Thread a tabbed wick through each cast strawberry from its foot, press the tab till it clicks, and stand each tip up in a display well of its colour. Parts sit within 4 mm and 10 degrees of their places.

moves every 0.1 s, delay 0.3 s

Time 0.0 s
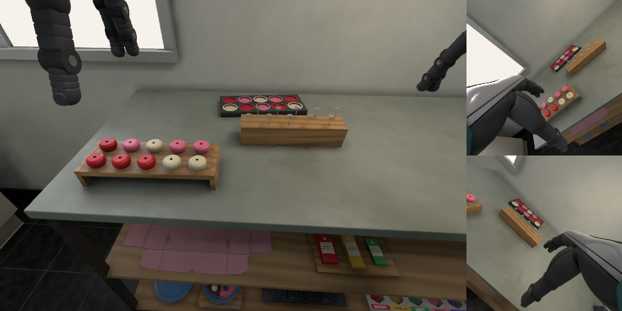C540 R574534317500600500497500600096t515488623i524605624m506606625e627523258 L470517301500600500503500400096t515512623i521394624m504394625e402492264 E499540

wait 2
Ri501500500
Ri502500500m501500500
Rm502500500
Rm502500500
hold
Ri501500500
hold
Ri500498501 Lm500501500
Rt500505501i500491501m500494500 Lt500494501i500506501m500506500
R500501500t500511501i500486501m500488500 L500501500t500489501i500511501m500512500
Rt500511501i500488500m500488500 Lt500489501i500512501m500512500
R500501500t500513500i500490500m500488500 L500501500t500488500i500512500m500512500
Rt500512500i500489500m500488500 Lt500497500i500501500m500501500
Rt500512500i500489500m500488500 Lt500491500i500505500m500502500
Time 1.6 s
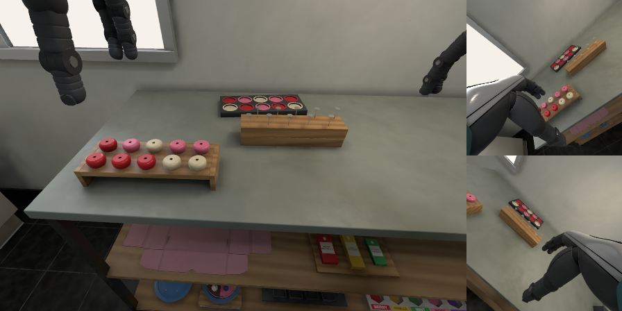C540 R573534317500600500497500600085t515496624i524594626m506598625e627523258 L470517301500600500503500400086t515504624i521403626m504402625e402492264 E499540

Rt500512500i500490500m500488500 Lt500497500m500504500
Rt500504500i500500499m500499500 Lt500494500i500503500m500503500 B500500502
Rt500499500i500499500m500499500 Lt499500500m500501500 B501500512
Rt500502500i500498500m500497500 Li500501500m500501500 B502500527
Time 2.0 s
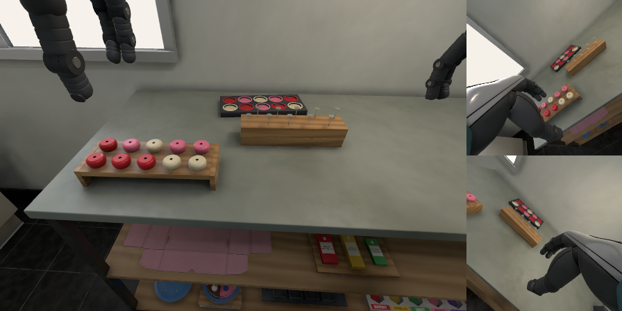C540 R573534317500600500497500600057t515510624i524581626m506583625e627523258 L470517301500600500503500400071t515495624i521410626m504408625e402492264 E499540

Ri500497500m500497500 Lt500501500i500501500 B504500542
Rt500501500i500499500m500499500 Lm500502500 B505501554
Rt500501500i500499500m500499500 B506501562
Rt500507499i500496500m500496499 B506501567
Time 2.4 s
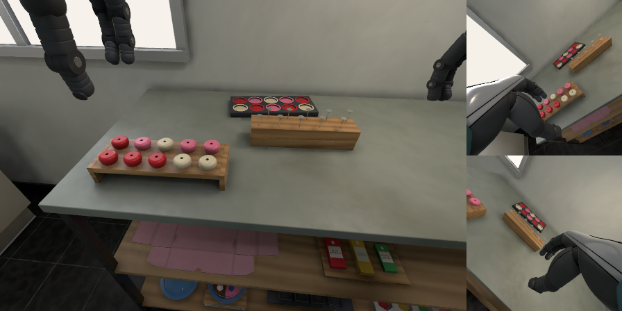C540 R573534317500600500497500600050t515513624i524578625m506579625e628523256 L470517301500600500503500400066t515493624i521413626m504411625e403492266 E499540

Rt500501500i501500500m500499500 B506500568
Rt500501500i500501500m500499500 B505500566
B505501559
B504501549
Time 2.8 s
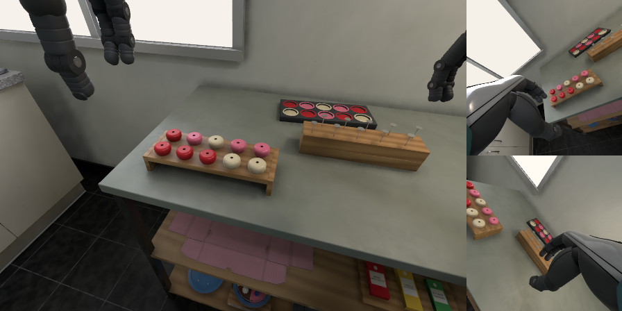C540 R573534317500600500497500600043t515518624i524575625m506577625e628523254 L470517301500600500503500400066t515493624i521413626m504413625e404492267 E499540

B503500537
B502500522
hold
hold
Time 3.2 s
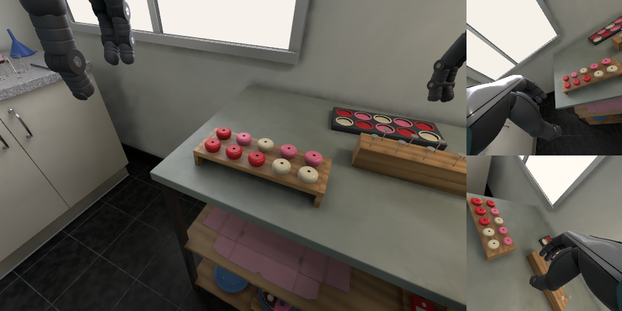C540 R574534317500600500497500600045t515517624i524577625m506577625e627523258 L470517301501600500503500400066t515493624i521413626m504413625e402492264 E499540

hold
hold
hold
E496498
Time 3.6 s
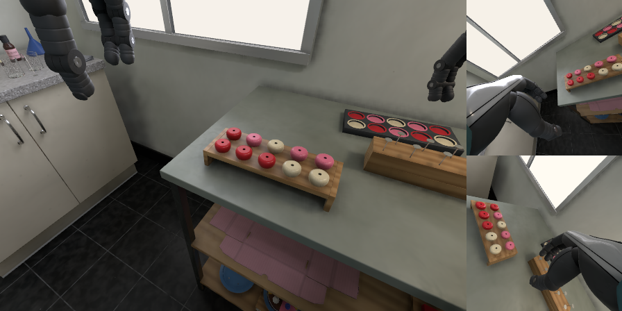C540 R573534317500600500497500600045t515517624i524577625m506577625e627523258 L470517301500600500503500400066t515493624i521413626m504413625e402492264 E499540

E476489
E446474
E416460
E399452
E401453
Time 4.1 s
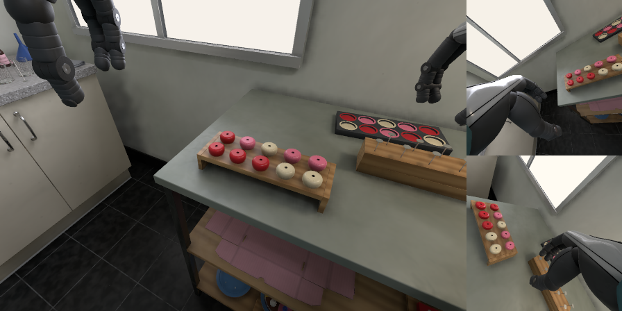C539 R568535320500600500492500600045t515517624i524577625m506577625e625524265 L466517299500600500508500400066t515493624i521413626m504413625e400493259 E496539

E423463
hold
hold
hold
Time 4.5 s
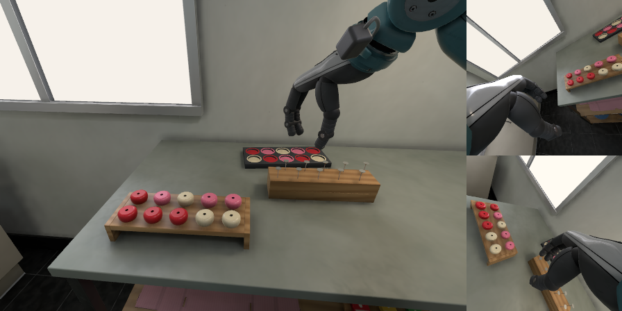C527 R526539339500600500453500588045t515517624i524577625m506577625e600528310 L441522278500600500548500412066t515493624i521413626m504413625e396497214 E473527

hold
hold
hold
hold
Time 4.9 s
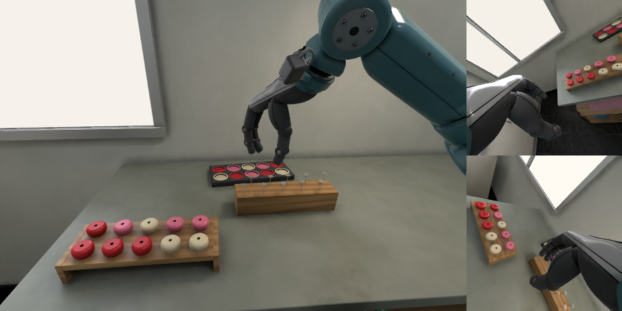C524 R514540340500600500443500582045t515517624i524577625m506577625e590529320 L435523271500600500557500418066t515493624i521413626m504413625e398499203 E466524

R499505508
R497510517500499500500
R495516528500498500500
R493521535500497500500
R493524539500497500500
R492524541501496500500
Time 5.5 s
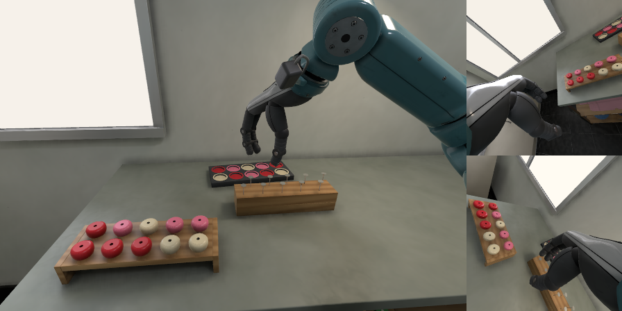C524 R513542344500600500443500582045t515517624i524577625m506577625e590531321 L435523271500600500557500418066t515493624i521413626m504413625e398499203 E466524

R492525542501496500500
R492526541501496500500
R493528537501496500500e490505506
R494528531
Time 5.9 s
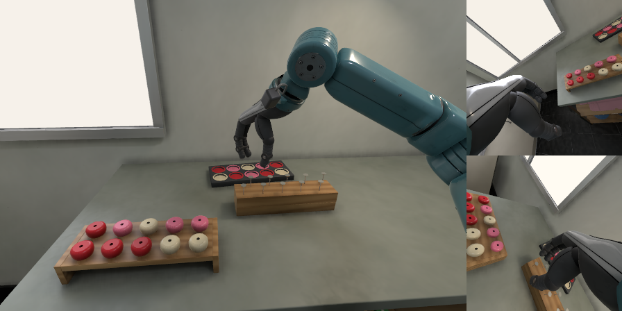C524 R509552360500600499439501579045t515517624i524577625m506577625e587535323 L435523271500600500557500418066t515493624i521413626m504413625e398499203 E466524

R497524520501499501500
R498520511500499501500
R500511504
hold
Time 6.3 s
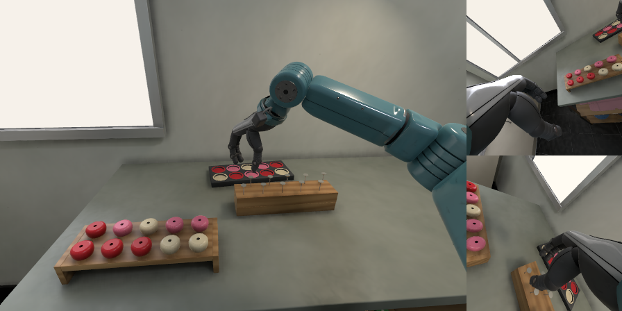C524 R506565377501600500435501576045t515517624i524577625m506577625e583539326 L435523271500600500557500418066t515493624i521413626m504413625e398499203 E466524

R500500500
hold
R499502500t500502500i500497500m500497500
R499509499t500508500i500492500m500492500
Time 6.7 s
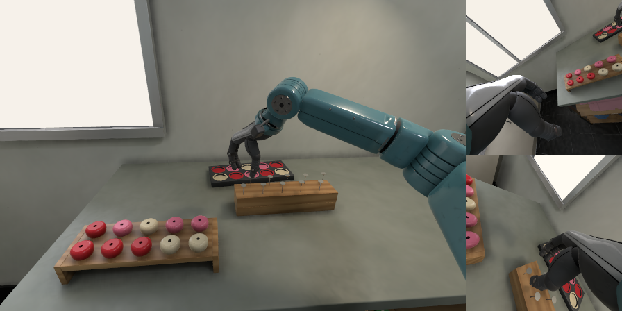C524 R506569379500600500434500575045t515517624i524577625m506577625e583540326 L435523271500600500557500418066t515493624i521413626m504413625e398499203 E466524

R500517499t500512500i500488500m500488500
R501523500t500511500i500488500m500488500
R500526500t500511500i500488500m500488500
R500522500t500509500i500495500m500495500
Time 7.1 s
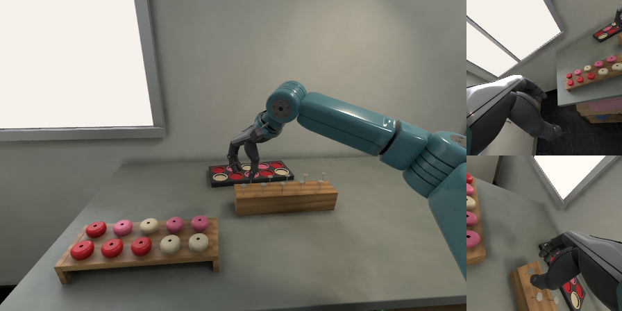C524 R506572379500600500434500575036t515521624i524572625m506572625e583541326 L435523271500600500557500418066t515493624i521413626m504413625e398499203 E466524

R500517500t500503500i500495500m500495500
R500511500t500501500i500499500m500499500
R500505500t500501499i500497499m500498499
R500502500t500502500i500499500m500499500
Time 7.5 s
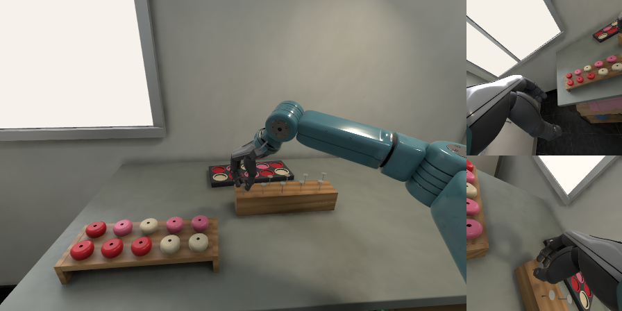C524 R506582379500600500434500575011t515534624i524560626m506560625e584544326 L435523271500600500557500418066t515493624i521413626m504413625e398499203 E466524

Rt500502500i500498500m500499500
Rt500501500i500499500
hold
hold
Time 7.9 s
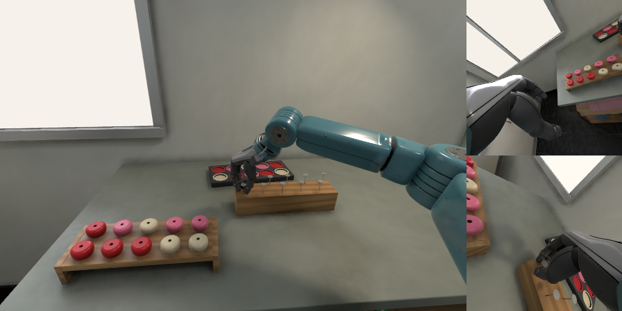C524 R506584379500600500434500575008t515535624i524558625m506558625e585545326 L435523271500600500557500418066t515493624i521413626m504413625e398499203 E466524

R500493501i500501500
R500485501
R500476501
R500469500
R500466500
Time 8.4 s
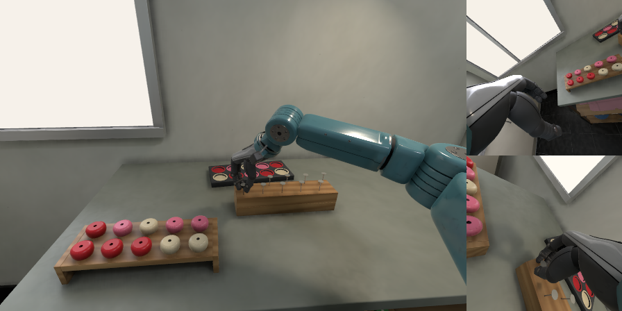C524 R506582379500600500434500575006t515536624i524557625m506557625e585545326 L435523271500600500557500418066t515493624i521413626m504413625e398499203 E466524

R497465499e492485502
R486468495e487483503
R474472489
R461483484
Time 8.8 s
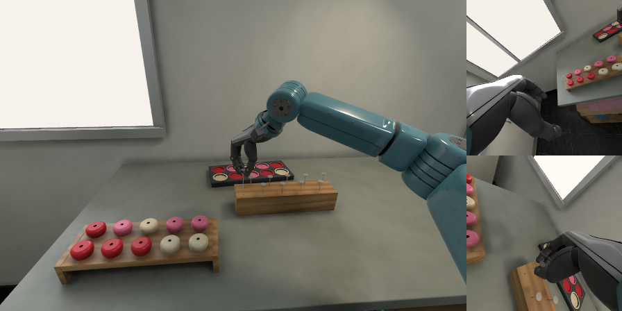C524 R506569379500600500434500575006t515536624i524558625m506557625e583542326 L435523271500600500557500418066t515493624i521413626m504413625e398499203 E466524

R452494481
R448500480
R447501480
R448501479501500500500e460490503
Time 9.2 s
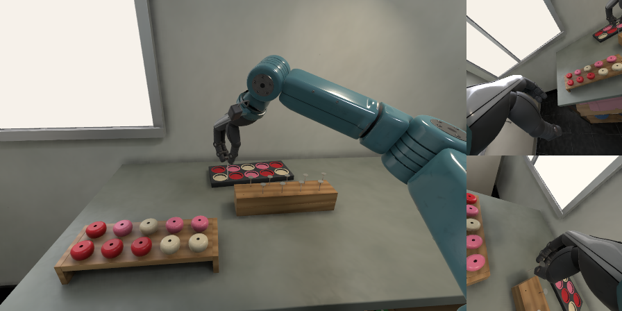C524 R493559374500600500434500575006t515536624i524558625m506557625e574535329 L435523271500600500557500418066t515493624i521413626m504413625e398499203 E466524

R448501479
R448499479
R448500479
R449500479
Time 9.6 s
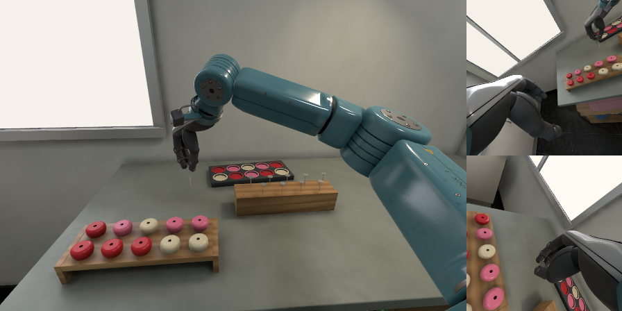C524 R470560364501600500434500575006t515536624i524558625m506557625e557532331 L435523271500600500557500418066t515493624i521413626m504413625e398499203 E466524

R449500480e452493488
R448500480e452492483
R449501480
R453509481
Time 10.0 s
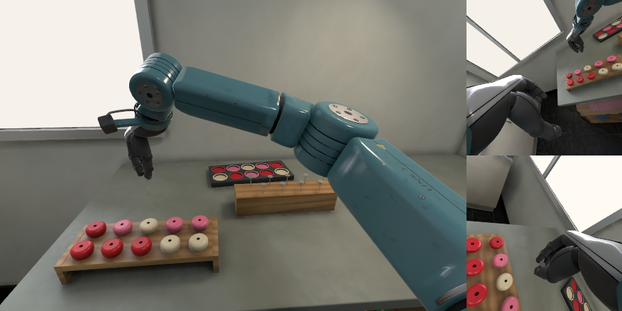C524 R448559355501600500434500575006t515536624i524558625m506557625e537530329 L435523271500600500557500418066t515493624i521413626m504413625e398499203 E466524

R460519484
R475524490
R490523496
R498513500
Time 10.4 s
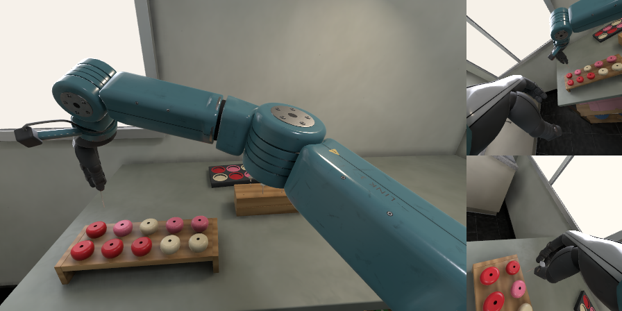C524 R427562347501600500434500575006t515536624i524558625m506557625e516529320 L435523271500600500557500418066t515493624i521413626m504413625e398499203 E466524

R500505500500501500500
hold
hold
hold
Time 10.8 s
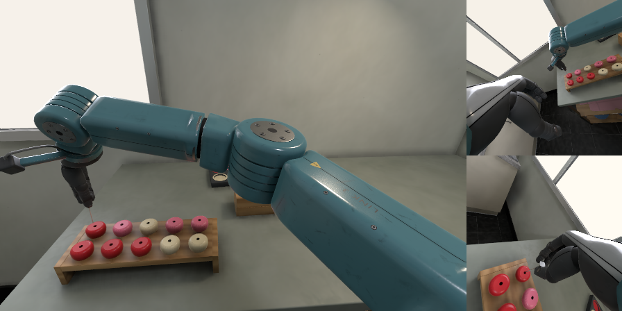C524 R422570345500600500435500576006t515536624i524558625m506557625e510533318 L435523271500600500557500418066t515493624i521413626m504413625e398499203 E466524

R501501502
R501502503
R501505502
R500509501
R500514500
